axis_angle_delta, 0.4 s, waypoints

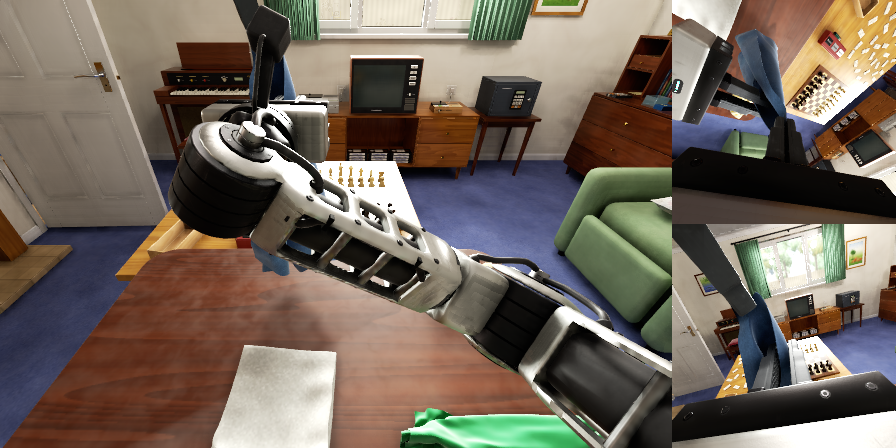R 523 56 1199, 100 -8 0, -8 -100 0, 14. L 528 86 1270, 41 -18 -89, 87 37 33, 2. Base. Head 0 34. Camera 128 0 1293, 82 0 -57, 0 -100 0

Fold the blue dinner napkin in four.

right position: 0.3 -0.3 -2.7; rotation: -0.07 0.02 1.00 0.9
left position: 0.0 0.0 0.0; gripper: 0.4
base: 0.0 0.0 0.0
